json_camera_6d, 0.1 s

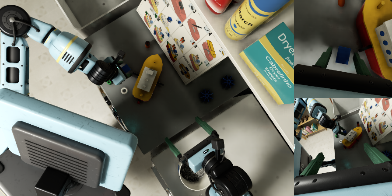R 116 105 745, -51 -56 65, 83 -52 21, 110. L -99 -128 1054, 36 -17 92, 58 81 -7, 58. Base. Camera 1069, 0 -8 -100
{"right": {"position": [0.116, 0.105, 0.745], "rotation": [-0.219, -0.643, -0.734, 0.831, -0.517, 0.206], "gripper": 0.110}, "left": {"position": [-0.099, -0.128, 1.054], "rotation": [0.733, -0.559, -0.388, 0.580, 0.811, -0.072], "gripper": 0.058}, "base": [0.000, 0.000, 0.000]}

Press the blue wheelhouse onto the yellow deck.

{"right": {"position": [0.116, 0.105, 0.745], "rotation": [-0.219, -0.643, -0.734, 0.831, -0.518, 0.206], "gripper": 0.110}, "left": {"position": [-0.099, -0.128, 1.054], "rotation": [0.733, -0.559, -0.389, 0.580, 0.811, -0.072], "gripper": 0.020}, "base": [0.000, 0.000, 0.000]}
